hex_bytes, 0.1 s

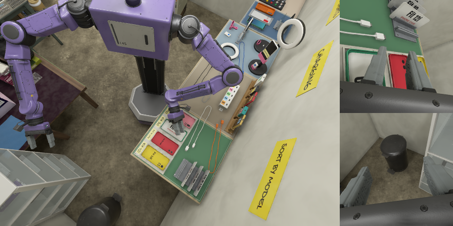R -641 866 100, 8 56 -83, -100 0 -10, 85. L 103 889 186, 26 41 -87, -67 -57 -47, 34. Base. Camera 978, 5 95 32, 100 -5 0

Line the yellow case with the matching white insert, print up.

80080080080080080018785784989E7667898E7A83800800800
